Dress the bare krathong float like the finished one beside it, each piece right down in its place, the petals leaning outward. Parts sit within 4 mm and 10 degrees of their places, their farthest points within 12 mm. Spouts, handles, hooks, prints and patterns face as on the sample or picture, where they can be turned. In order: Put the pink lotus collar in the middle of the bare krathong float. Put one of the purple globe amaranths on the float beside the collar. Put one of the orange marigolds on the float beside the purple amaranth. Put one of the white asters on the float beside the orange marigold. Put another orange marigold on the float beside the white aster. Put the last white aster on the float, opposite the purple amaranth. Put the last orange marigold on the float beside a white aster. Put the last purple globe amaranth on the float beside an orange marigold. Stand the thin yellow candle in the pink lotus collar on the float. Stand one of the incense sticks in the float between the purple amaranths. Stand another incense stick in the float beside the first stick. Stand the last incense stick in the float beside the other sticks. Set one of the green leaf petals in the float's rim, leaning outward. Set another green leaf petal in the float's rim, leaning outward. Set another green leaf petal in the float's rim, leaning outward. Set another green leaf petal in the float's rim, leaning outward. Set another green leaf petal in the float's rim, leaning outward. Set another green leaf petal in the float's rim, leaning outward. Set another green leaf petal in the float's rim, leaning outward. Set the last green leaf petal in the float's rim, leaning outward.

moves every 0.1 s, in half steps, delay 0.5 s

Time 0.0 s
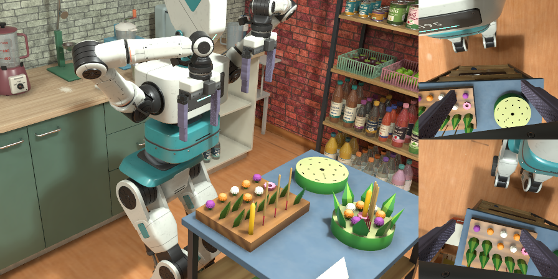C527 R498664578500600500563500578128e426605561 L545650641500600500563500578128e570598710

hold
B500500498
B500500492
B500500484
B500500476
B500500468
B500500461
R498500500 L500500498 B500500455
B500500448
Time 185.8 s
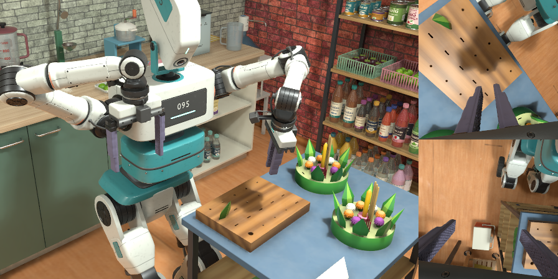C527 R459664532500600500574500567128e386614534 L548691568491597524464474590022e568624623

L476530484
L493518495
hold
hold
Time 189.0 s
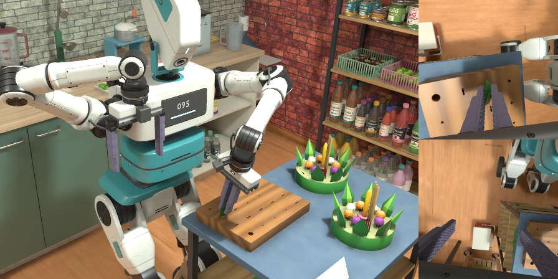C527 R459664532500600500574500567128e386614534 L519710548482597517430475567012e556631607

L596480591502588500500e550492565
L596486593502598500500e551498569
L596490593504600499500e550502578
L598494591502600498500e548506586
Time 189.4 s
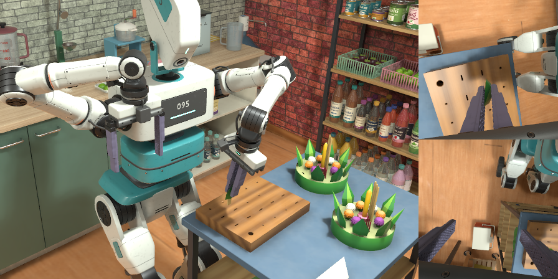C527 R459664532500600500574500567128e386614534 L527697556484597519440476576012e562625616

L597498587502600498500e546512599
L597500587502600500500e542520610
L597502587502594500500e537530621
L593508585502584498500e527538625
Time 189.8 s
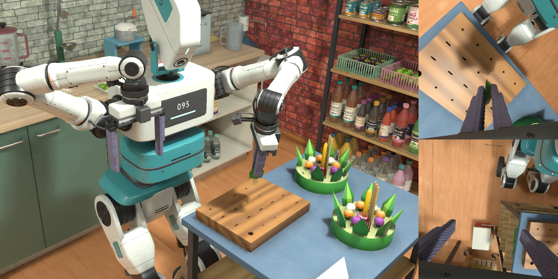C527 R459664532500600500574500567128e386614534 L551693578502597524511476596012e574624633

L578520576502560498500e516542611
L563528561502536500500e507538586
L540532537502518500500e504530548
L518528517
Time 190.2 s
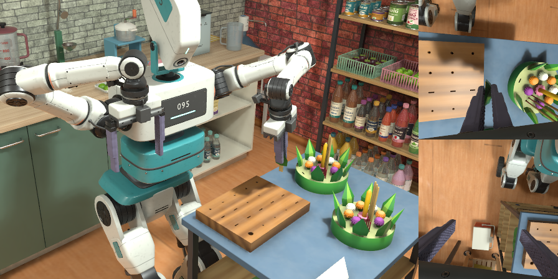C527 R459664532500600500574500567128e386614534 L569692595517597517568476569012e584628658

L505516505
hold
hold
L500510500
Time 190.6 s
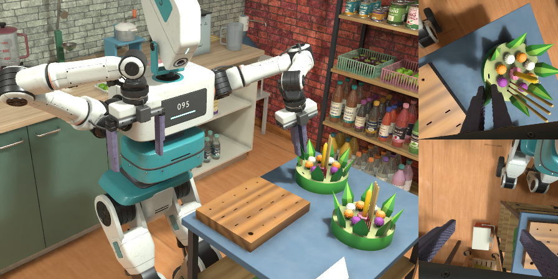C527 R459664532500600500574500567128e386614534 L586698611523597509590476537012e586636678

L500522500
L500526500
L500524500
L500520500
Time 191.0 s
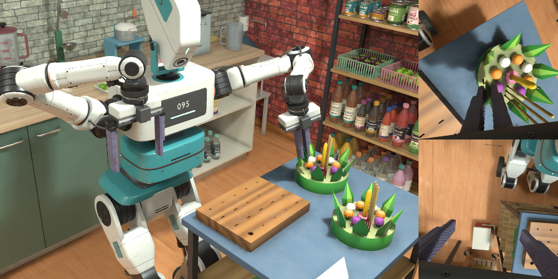C527 R459664532500600500574500567128e386614534 L587700611523597509590475536012e587638678

L500518500
L500520500
L500526500
L500534500
